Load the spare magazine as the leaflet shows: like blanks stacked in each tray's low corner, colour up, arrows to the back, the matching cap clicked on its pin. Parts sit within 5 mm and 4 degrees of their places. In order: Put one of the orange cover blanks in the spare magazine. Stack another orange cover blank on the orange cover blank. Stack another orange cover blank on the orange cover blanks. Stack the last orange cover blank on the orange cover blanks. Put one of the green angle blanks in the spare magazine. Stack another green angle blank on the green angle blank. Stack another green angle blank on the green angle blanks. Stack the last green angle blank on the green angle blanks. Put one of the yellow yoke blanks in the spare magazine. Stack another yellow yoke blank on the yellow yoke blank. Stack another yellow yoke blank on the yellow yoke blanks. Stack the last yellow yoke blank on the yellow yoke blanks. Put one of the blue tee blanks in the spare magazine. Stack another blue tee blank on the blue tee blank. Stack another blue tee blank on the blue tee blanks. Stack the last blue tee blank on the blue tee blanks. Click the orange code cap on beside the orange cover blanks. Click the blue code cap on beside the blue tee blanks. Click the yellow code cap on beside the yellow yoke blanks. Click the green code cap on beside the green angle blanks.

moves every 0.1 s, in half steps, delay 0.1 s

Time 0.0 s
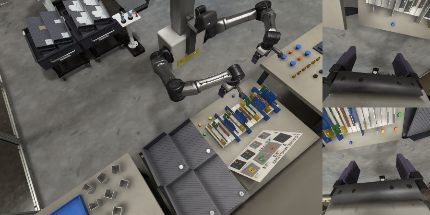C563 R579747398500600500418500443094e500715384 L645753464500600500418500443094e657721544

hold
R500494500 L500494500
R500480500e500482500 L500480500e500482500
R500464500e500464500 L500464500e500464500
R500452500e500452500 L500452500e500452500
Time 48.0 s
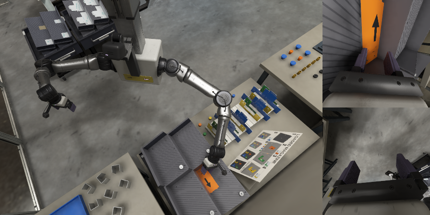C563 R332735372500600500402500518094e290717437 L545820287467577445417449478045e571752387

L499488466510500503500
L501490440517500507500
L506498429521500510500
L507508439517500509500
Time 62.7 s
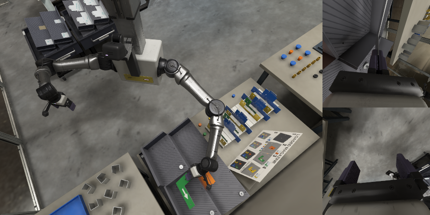C563 R331735375500600500402500520094e291718440 L510798275433567468434427483001e556753369

L470556481
L487530489
hold
L502500500
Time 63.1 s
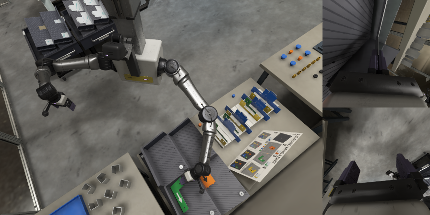C563 R331735375500600500402500520094e291718440 L503810271432566467436425484001e547761364

L502500500
L500504500
L498516500
L496532500e490508497
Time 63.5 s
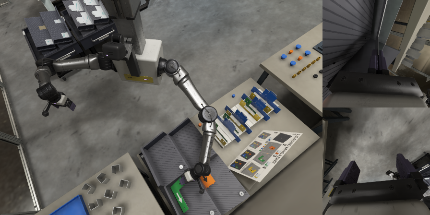C563 R331735375500600500402500520094e291718440 L503811271432566467435425484001e547761364

L496540500
L496536500500500500529
L498524502
L498510500
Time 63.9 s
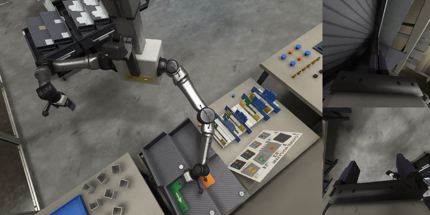C563 R331735375500600500402500520094e291718440 L502819271432566467435426483001e544764364

hold
hold
hold
hold
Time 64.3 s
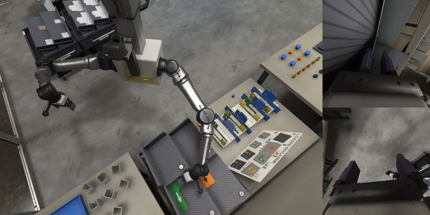C563 R331735375500600500402500520094e291718440 L502819271432566467435425484030e544764364

hold
L519488512
L540474525500500498487
L559450533502500496500
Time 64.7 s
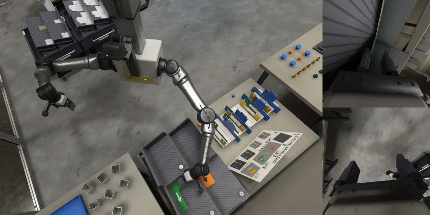C563 R330735374500600500402500520094e291718440 L504818273432566467435425484030e546764364

L564428539504500496500
L566416544506498495500
L567420550507498493500
L572438564509498491500
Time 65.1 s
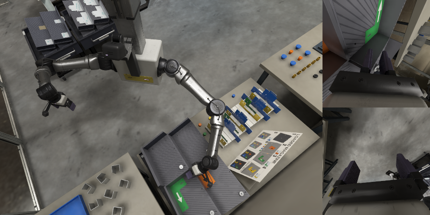C563 R331735374500600500402500520094e291718440 L519801282436570468432429480017e563753376

L579458575511498491500
L581480583511498491500e561458573
L582494587511498489500
L580500589511498489500
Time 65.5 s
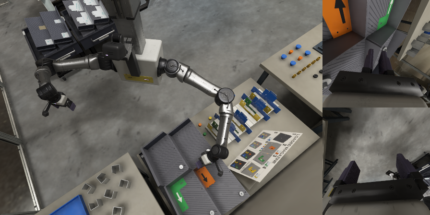C563 R331735375500600500402500520094e291718440 L535796299442576472428436474017e576744390

L580502591513498489500
L580502589513498489500
L582500589511498489500
L582500589511498489500
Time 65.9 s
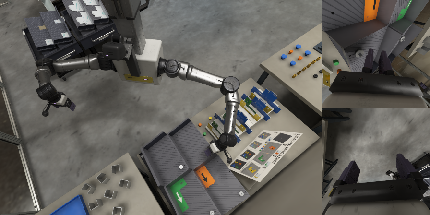C563 R331735375500600500402500520094e291718440 L551796317449583478424444468017e584739407

L582502589511496489500
L580502589511496489500
L580500589511496491500
L580500589511498491500
